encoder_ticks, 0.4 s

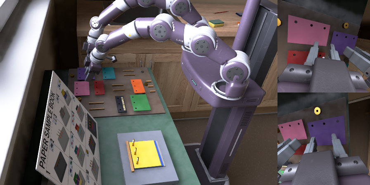R joints 12 46 22 64 26 39 -29, 609 -243 864, 26 23 -94, 0 -97 -23, 44. L joints -29 61 9 54 9 32 25, 611 -136 866, 32 -27 -91, 0 -96 29, 31. Torso joints 670. Base. Camera 623 941 1555, -20 -79 -59, -98 19 8
2184,2575,2295,2773,2343,2489,1715,44,1719,2745,2148,2658,2146,2413,2338,31,670,0,0,2048

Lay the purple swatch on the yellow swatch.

2233,2643,2258,2696,2328,2537,1693,44,1683,2884,2067,2497,2106,2496,2408,31,670,0,0,2048
